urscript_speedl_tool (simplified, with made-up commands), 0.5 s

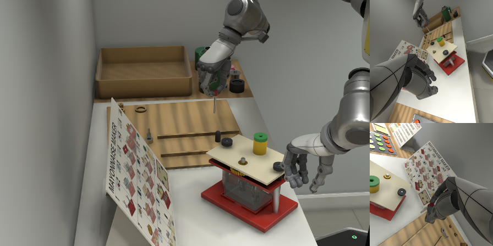R 83 671 1365, -1 100 0, -76 -1 -66, 1, tips 18 39 122, 19 63 123, 7 48 68, -11 47 60. L 261 677 953, 0 100 0, 60 0 -80, 14, tips 16 -35 134, 25 -66 135, 6 -66 135, -11 -66 131. Base. Camera 925, 0 49 87, 100 0 0

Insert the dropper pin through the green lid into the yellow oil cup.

right: speedl(in_tool([0.231, 0.004, -0.049, 0.00, 0.01, -0.12]), a=5)
right: rq_move(255)
right: set_thumb([-0.002, 0.000, 0.000])
right: set_index([0.000, 0.000, 0.000])
right: set_middle([0.000, 0.000, 0.000])
right: set_ring([0.000, 0.000, 0.000])
left: speedl(in_tool([0.000, 0.001, 0.000, 0.00, 0.00, 0.00]), a=5)
left: rq_move(220)
left: set_thumb([0.000, 0.000, 0.000])
left: set_index([0.000, 0.000, 0.000])
left: set_middle([0.000, 0.000, 0.000])
left: set_ring([0.000, 0.000, 0.000])
set_base([0.000, 0.000, 0.000])
